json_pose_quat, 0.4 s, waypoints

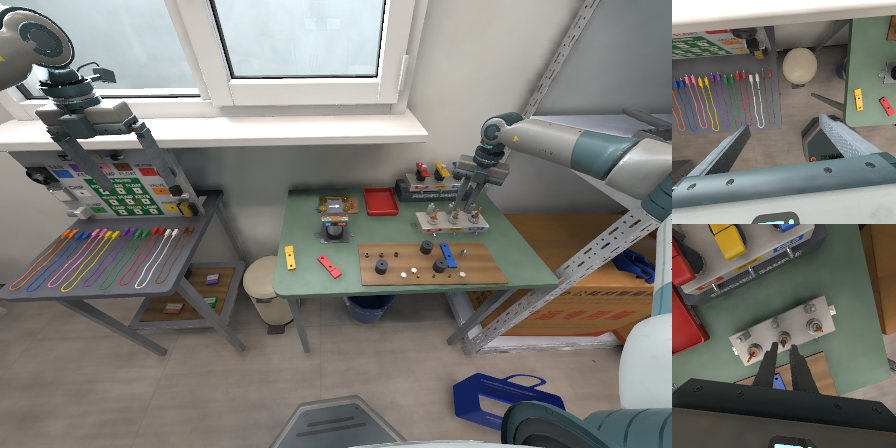R 655 -496 103, 1 0 -100, -59 -81 0, 22. L 626 394 293, 0 0 -100, 0 -100 0, 128. Base. Camera 137 -10 592, 70 -9 -71, -12 -99 0
{"right": {"position": [0.655, -0.496, 0.103], "rotation": [0.001, -0.951, 0.309, -0.002], "gripper": 0.022}, "left": {"position": [0.626, 0.394, 0.293], "rotation": [0.001, -1.000, 0.000, 0.001], "gripper": 0.128}, "base": [0.000, 0.000, 0.000]}

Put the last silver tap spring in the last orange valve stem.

{"right": {"position": [0.527, -0.468, 0.061], "rotation": [0.000, -0.951, 0.310, -0.001]}, "left": {"position": [0.625, 0.394, 0.293], "rotation": [0.000, -1.000, 0.000, 0.001]}}
